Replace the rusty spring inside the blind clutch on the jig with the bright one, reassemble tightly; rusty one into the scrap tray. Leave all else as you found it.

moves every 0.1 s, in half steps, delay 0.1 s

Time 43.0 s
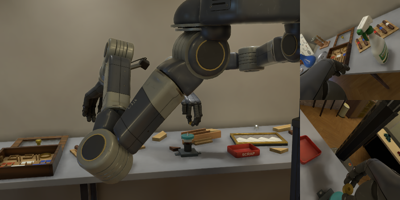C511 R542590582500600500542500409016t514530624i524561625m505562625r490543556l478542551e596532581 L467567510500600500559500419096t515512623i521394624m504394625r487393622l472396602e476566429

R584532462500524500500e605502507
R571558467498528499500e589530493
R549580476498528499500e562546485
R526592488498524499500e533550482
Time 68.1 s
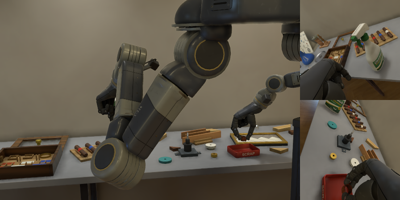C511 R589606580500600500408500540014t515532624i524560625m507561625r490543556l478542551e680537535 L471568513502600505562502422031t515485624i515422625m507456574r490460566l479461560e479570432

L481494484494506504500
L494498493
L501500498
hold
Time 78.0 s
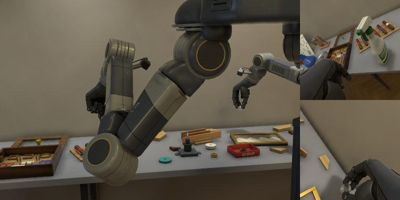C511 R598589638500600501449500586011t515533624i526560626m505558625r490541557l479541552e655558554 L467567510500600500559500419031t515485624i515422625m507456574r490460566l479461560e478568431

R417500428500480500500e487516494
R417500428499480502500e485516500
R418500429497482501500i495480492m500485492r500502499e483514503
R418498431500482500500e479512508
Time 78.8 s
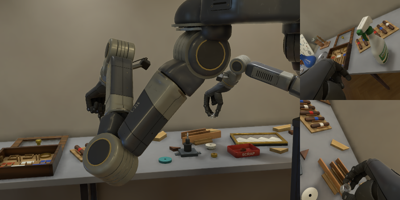C511 R561589608500600501426500567011t515533624i526560626m506558625r490543556l478542551e647564556 L467567510500600500559500419031t515485624i515422625m507456574r490460566l479461560e478568431

R418498429499480502500e460502523
R420500430500482500500e455502525
R423500433500482500500e453500525
R434502443499484502500i494479491
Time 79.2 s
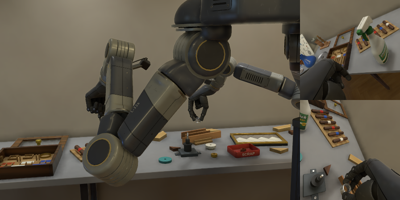C511 R546589594500600500418500558011t515533624i526560626m506558625r490543556l478542551e640564560 L467567510500600500559500419031t515485624i515422625m507456574r490460566l479461560e478569431

R451506458499486502500
R471520473500488500500
R485528484500492500500
R494520493
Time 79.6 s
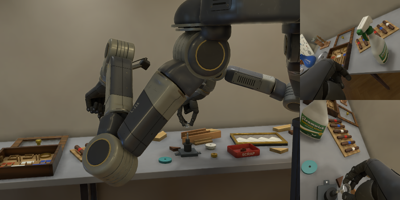C511 R536592586500600500413500549011t515533624i526560626m506558625r490543556l478542551e633565562 L467567510500600500559500419031t515485624i515422625m507456574r490460566l479461560e478568431

R501506498499498502500
hold
hold
hold
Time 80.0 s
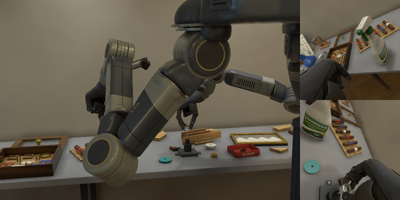C511 R536594586500600500412500548011t515533624i526560626m506558625r490543556l478542551e633566561 L467567510500600500559500419031t515485624i515422625m507456574r490460566l479461560e478569431

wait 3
R502498501i494478490
hold
hold
Rt507532486i490480490
R503506499503500499500t508525490i490484492m500488494
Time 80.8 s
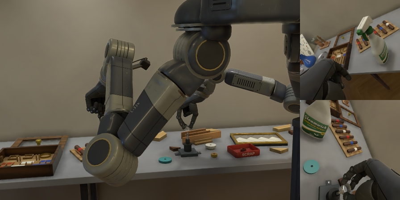C511 R536594586500600500412500548008t512533623i530555624m506558625r490543556l478542551e633566561 L467567510500600500559500419031t515485624i515422625m507456574r490460566l479461560e478569431

R504520500t508523491i492485493m500489494
R504530500t507524491i496484493m500490495
R503532499t505524491i494483493e505508489
R503530499
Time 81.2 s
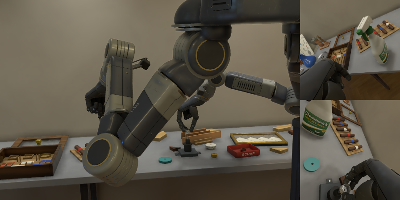C511 R536598586500600501412500548012t516532624i526560625m507558625r490543556l478542551e633568559 L467567510500600500559500419031t515485624i515422625m507456574r490460566l479461560e478569431

R503522499
R501516498t501525490m500492496
R501514498
R503516499t498527490i497480492
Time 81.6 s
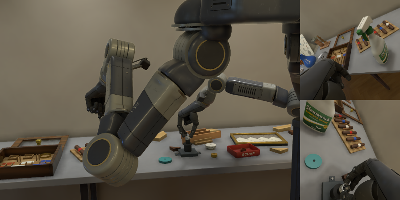C511 R536604586500600501412499548012t520532624i523561626m506556625r490543556l478542551e634569557 L467567510500600500559500419031t515485624i515422625m507456574r490460566l479461560e478568431

R504520497t498530488i497478491m500491496
R502518496t499532486i497477490m499489495
Rt499533485i496476490m499489494
Ri494476489m499488493
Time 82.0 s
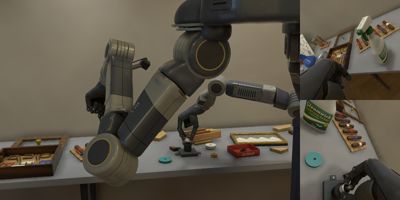C511 R536606586500600501412499548011t517532624i525561626m506557625r490543556l478542551e634570556 L467567510500600500559500419031t515485624i515422625m507456574r490460566l479461560e478569431

Rt504532485m500487493
hold
Rt504517495i495489496m500492497
R503500499t501500500i501500500m499499500
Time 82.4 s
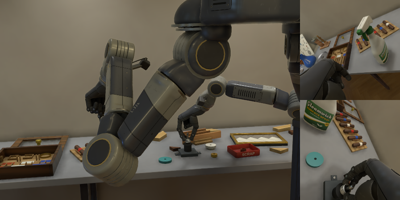C511 R536607586500600501412499548010t512533623i527558625m507558625r490543556l478542551e634570556 L467567510500600500559500419031t515485624i515422625m507456574r490460566l479461560e478568431

Rt500499500i501501500m499501500
Rt500498500i501502500m499502500
R501496498t500497499i500503499m499503499
R502488496t501494500i500507500m500507500r500499502l500499501
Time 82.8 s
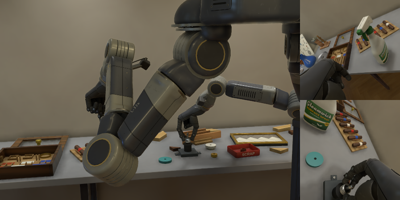C511 R536607586500600501412500548015t512530624i528561626m506560626r490543556l478542551e634570556 L467567510500600500559500419031t515485624i515422625m507456574r490460566l479461560e478568431

R503482495501500503500t502495501i498507500m500507500r500496504l501497503
R503480495503500504500t503498501i497504500m501505500r500499505l501498505
R502484496i497501500m500501500r500499503
R501492498501500503500i498500500r500501505l500500502
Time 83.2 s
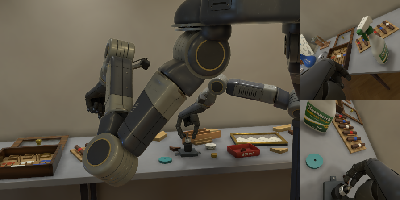C511 R536603585499600502412498548027t514525624i526567625m506567625r490541560l479539555e635570556 L467567510500600500559500419031t515485624i515422625m507456574r490460566l479461560e478568431

R501498498l500500502
R501500498500500500500
Rr500500502l500500502
hold
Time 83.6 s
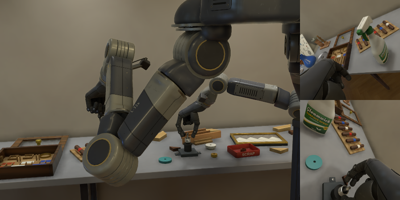C511 R536603585498600502412497548026t515526624i524567625m506567626r490541564l478539557e635570556 L467567510500600500559500419031t515485624i515422625m507456574r490460566l479461560e478568431

Rt500505500i500495500m500494500r500499502l501500502
hold
Rt500505500i499495500m500494500
Rt500504500i499495500m500494500
